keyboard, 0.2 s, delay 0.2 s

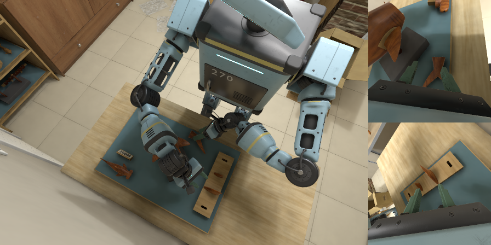R 70 874 134, 54 83 -17, -71 33 -62, 43. L 73 937 364, -67 74 -2, 48 46 75, 58. Base. Camera 1030, 0 91 42, 100 0 0

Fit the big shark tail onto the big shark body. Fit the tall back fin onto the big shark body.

R> d11 f14 s5 k4 q6 j4 L> a1 f3 w3 i4 q2 l5
